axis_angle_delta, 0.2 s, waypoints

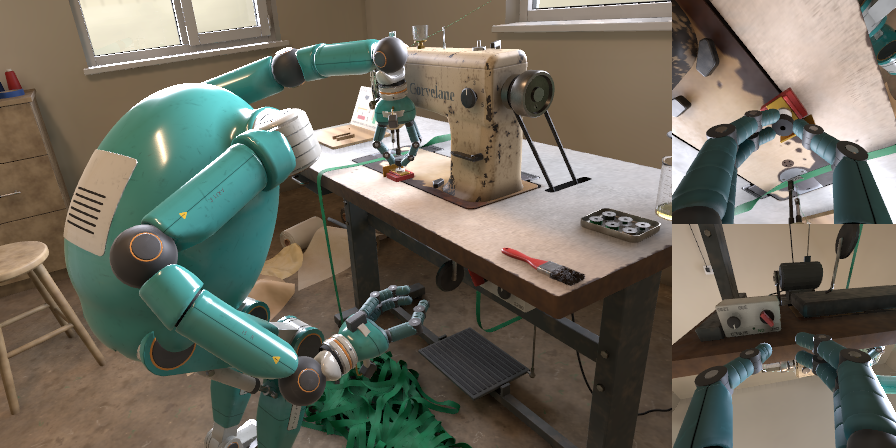R 94 -487 669, 97 -19 14, 19 98 0, 26, tips 0 -22 145, 12 21 147, -12 21 147. L 403 -247 810, 12 6 -99, -50 87 -1, 15, tips 0 17 145, 12 -13 146, -12 -17 146. Base. Camera -509 -930 1150, 65 65 -40, 67 -73 -11

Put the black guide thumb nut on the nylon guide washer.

right gripper: 2.6; thumb: 0.0 0.0 0.1; index: 0.0 0.0 0.0; middle: 0.0 0.0 0.0
left position: 0.0 0.0 -0.3; rotation: -0.79 0.38 -0.48 0.1; gripper: 0.0; thumb: 0.0 -0.7 -0.3; index: 0.0 0.5 -0.2; middle: 0.0 0.5 -0.2
base: 0.0 0.0 0.0
